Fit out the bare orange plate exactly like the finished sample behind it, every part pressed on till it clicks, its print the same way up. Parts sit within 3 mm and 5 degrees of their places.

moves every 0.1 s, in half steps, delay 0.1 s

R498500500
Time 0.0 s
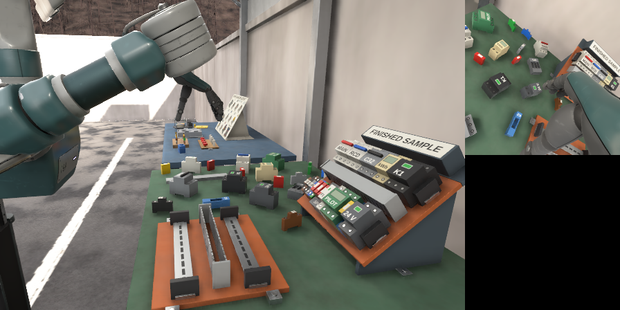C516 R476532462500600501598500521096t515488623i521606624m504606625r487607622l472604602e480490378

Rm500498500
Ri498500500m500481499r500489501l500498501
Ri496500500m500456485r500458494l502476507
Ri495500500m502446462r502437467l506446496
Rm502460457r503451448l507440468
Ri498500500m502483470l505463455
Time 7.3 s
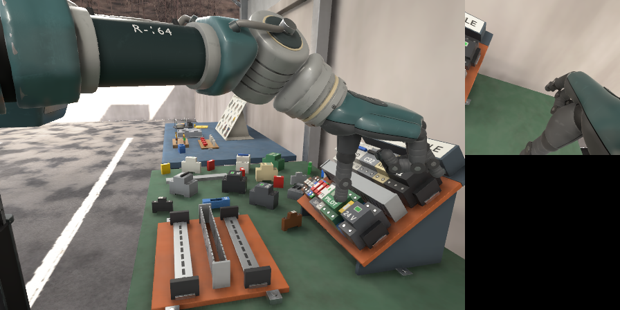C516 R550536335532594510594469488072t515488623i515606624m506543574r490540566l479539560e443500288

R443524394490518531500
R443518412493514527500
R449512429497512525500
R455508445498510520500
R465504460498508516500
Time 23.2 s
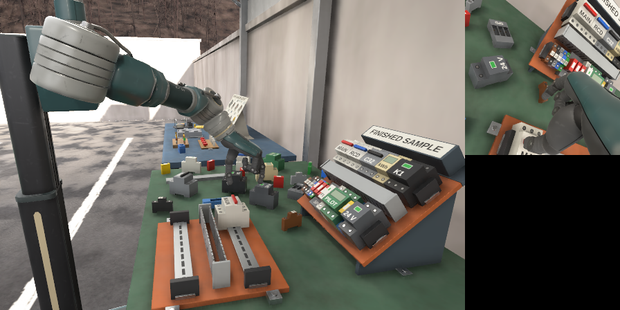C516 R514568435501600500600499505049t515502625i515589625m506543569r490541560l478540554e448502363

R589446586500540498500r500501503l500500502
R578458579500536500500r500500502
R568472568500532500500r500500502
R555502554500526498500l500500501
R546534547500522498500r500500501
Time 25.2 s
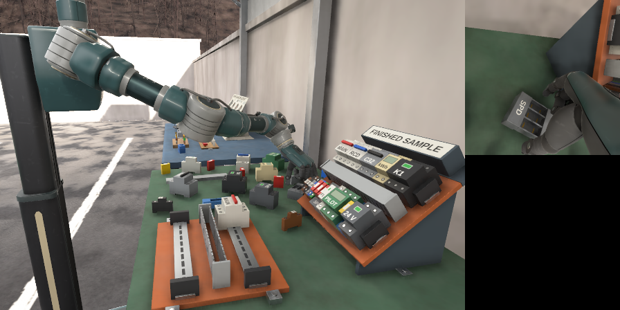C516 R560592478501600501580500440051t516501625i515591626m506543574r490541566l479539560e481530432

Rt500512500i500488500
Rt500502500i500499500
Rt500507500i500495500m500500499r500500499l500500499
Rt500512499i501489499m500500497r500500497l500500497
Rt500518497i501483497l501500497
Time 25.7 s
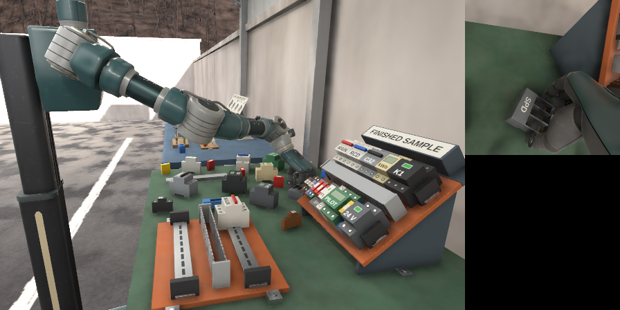C516 R560594478501600501580500440035t515512625i515580626m506543574r490541566l479539559e481531433

Rm500500497r500500497
R496492500t501519497i501482497m500500497r500500497l501501497
R496470500i502482497m500500497
R494446501m500500497r500500497l500500498e510476485
R485422496500492500500m500500497r500500497l500500498
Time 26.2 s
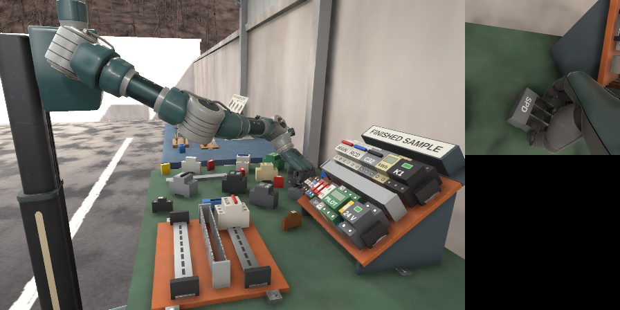C516 R560591478501600501580500440031t515514624i515578625m506544568r490540560l479540554e482529431

R469412490500482500500
R441426477500464500500m500500497r499501498l500501498
R413452466500448500500
R392472452498434500500e457480354
R381480444498424500500m500501499r500501499l500501499e442466346
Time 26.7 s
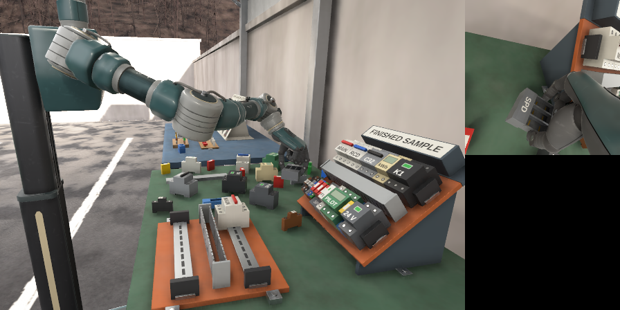C516 R549574473502600501592499461031t515514624i515578625m506544564r490541557l479540552e480525411

R375486434498418502500e423450342
R375488430500416502500e410432351
R379488426500416502500t502518497m500501499r500501499
R382488421500416502500
R396488422500422502500
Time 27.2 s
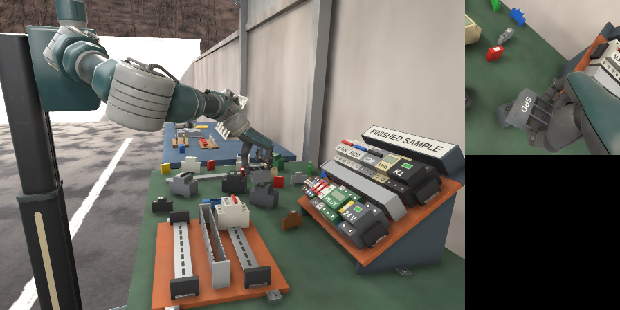C516 R519571456502600501595498531032t515514624i515578625m506545563r490542556l478541551e460510372

R413492430500432502500
R426496434500440502500
R436496439500446502500
R443498440500450500500
R449500444502454500500
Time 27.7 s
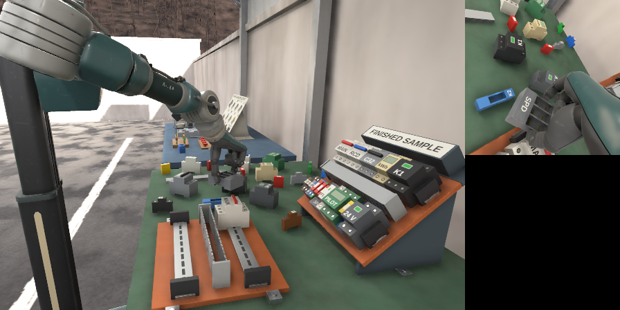C516 R497569437501600500561499579032t516514624i515578625m506545562r490542556l478541551e437490356

R451502441500454500500
R448508438500452500500e452486487
R446514434500448500500e452500487
R443518424502442500500
R437524407500434500500
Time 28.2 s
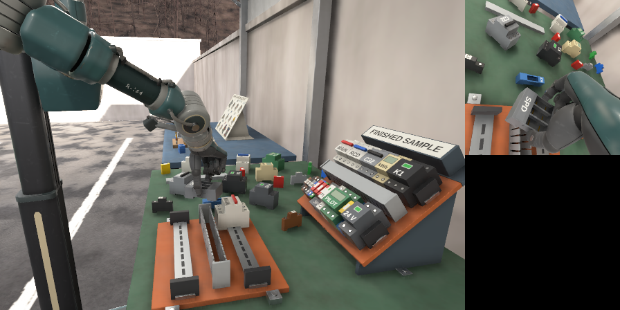C516 R483571421502600500522499598032t516515624i515578625m506545562r490542556l478541551e424482353

R446538416500440500500
R461556440500458500500
R480564468498476500500
R493560489
R496542498
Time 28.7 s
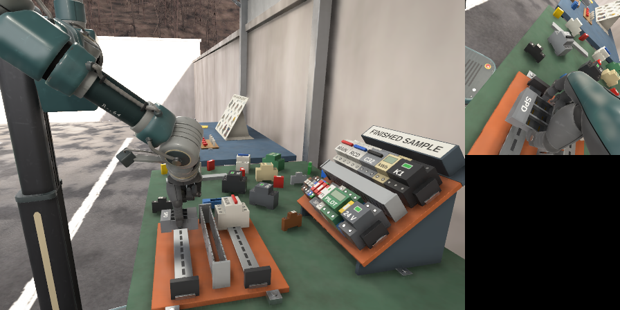C516 R472582403502600502480499598032t516515624i515578625m506545562r490542556l478541551e422483352

R498518500
hold
R498498502
hold
R502502502
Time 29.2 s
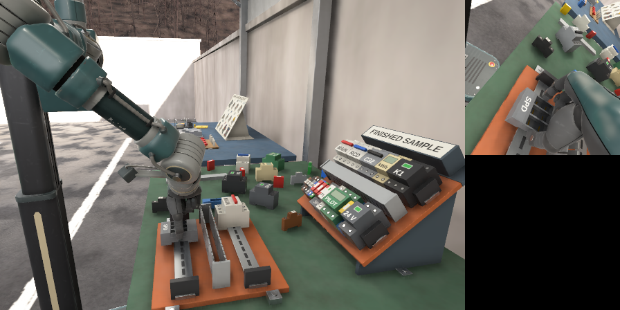C516 R472588402502600501479500598032t516515624i515578625m506545562r490542556l478541551e426485353

R506510499498498500500
R506514499
R502514500
R498508502
hold
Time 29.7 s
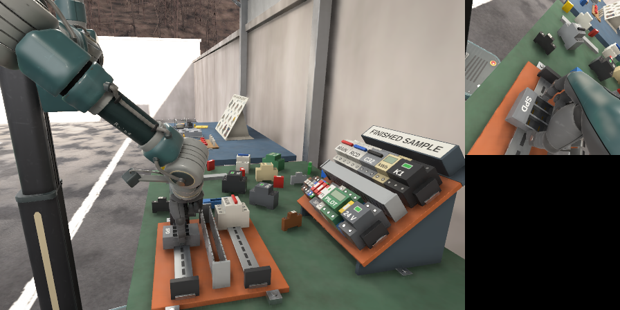C516 R473591402501600500478500598032t516515624i515578625m506545562r490542556l478541551e428487353

hold
Rt500513498i501487498
Rt500504500i500496500
R498498502t500499500i500501500
R498494502t500499500i500501500
R498480502t500499500i500502500
R498468502500496500500t500498500i500502500
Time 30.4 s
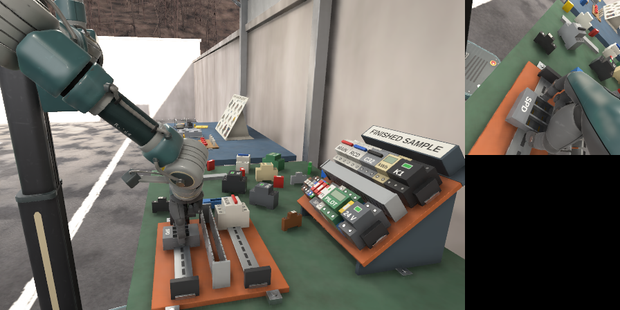C516 R473591402502600500478500598035t516512624i515580625m506545562r490542556l478541551e427486353

R498470502500484500500t500496500i500504500
R498482500500470500500t500497500m500499503r500499502l500499501
R500494502500446500500t500499500i500502500m500498507r500499504l500499503
R500500502498426500500m500498507r500497505l501497504
R498500504498412500500m500499507r500499506l501499505
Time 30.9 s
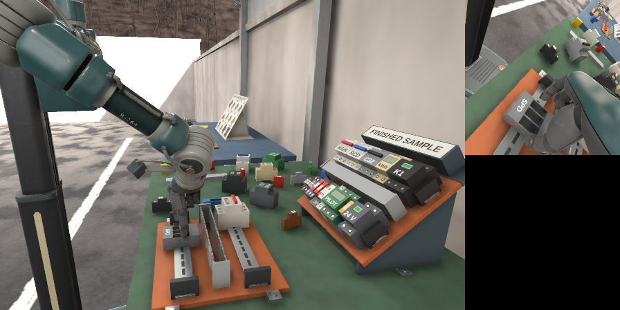C516 R473586402502600500457501590040t516509624i515584625m506544566r490541558l478541552e429487353

R498498502498408502500m500500505
R498498502498406502500r500501503l500500502
R498500502498406500500t499500500m500501502r500500502l500500502
R496500502498410500500r500500502
R496500502498416502500l500500502
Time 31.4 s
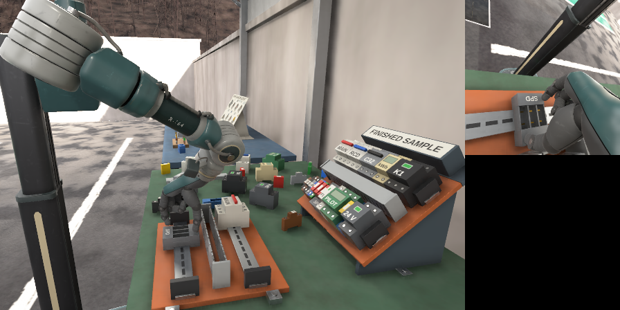C516 R473586402502600500405502530039t515509624i515584625m506543574r490540564l479539558e442495358

R496500502498434502500
R496500502500456500500
R498500500500478500500
hold
hold
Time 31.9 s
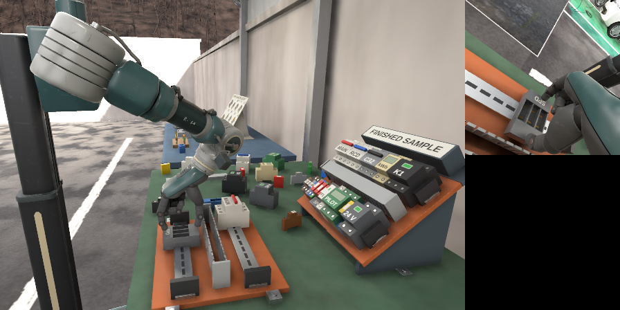C516 R473586402501600500402501478039t515509624i515584625m506544574r490540566l478539560e447499361

hold
R496502502t500505500i500496500
R496504504i500495500
R496506504t500501500i500498500
R496506502t500501500i500497500
R496506500500498500500t501508499i501491499m500500498r500500499l501500499
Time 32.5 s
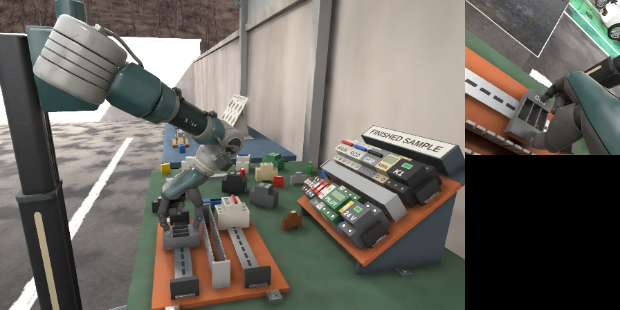C516 R473587403501600500402501478034t515513624i515580625m506544574r490540566l478539560e447499362

R498508500t501515498i502485498m500500497r500500497l501500497
R498520500t501519497i502482497m500500497
R498530500t501512499i501491499m500500497r500500497l501500497e511506507
R496530500t500504500i500499500m500500497r500500497l501501497e511504507
R498526500t499499501i499503501m500500497
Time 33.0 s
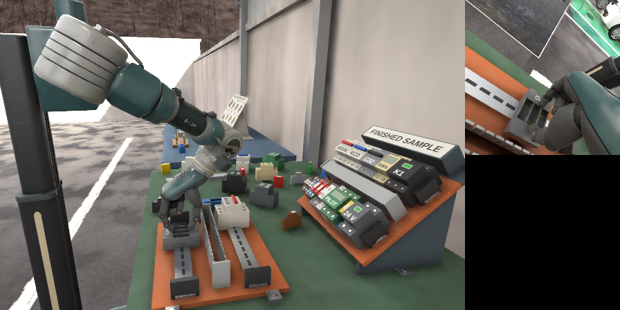C516 R473587403501600500403501478018t516523623i516568623m506544571r490540563l479539556e448499362

R500516500t499497501i499505501m500500497r500500497l500500498
R500504500t499495501i499506502m500500497r500501498l499501499
R498502500t500494501i500507502m500500499
Rt500493501m500500501r499501501l500500501
R496502502i500507501m500500503r499500502l501499502
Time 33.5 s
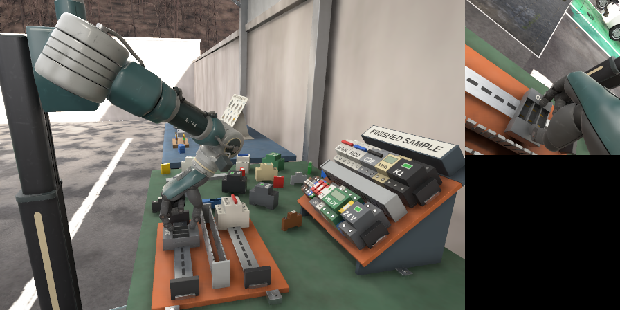C516 R473587402501600500403501477021t515522623i516570624m506544566r490541559l478541553e448499362

Rt500496501m500500503r500500503l501499502
R496500500i499506501m500500503
R498480502r500500502l500500502
R500460504500508498500m500500503r500500502
R511454507502526498500t500499500m500500504r500500502l500500503
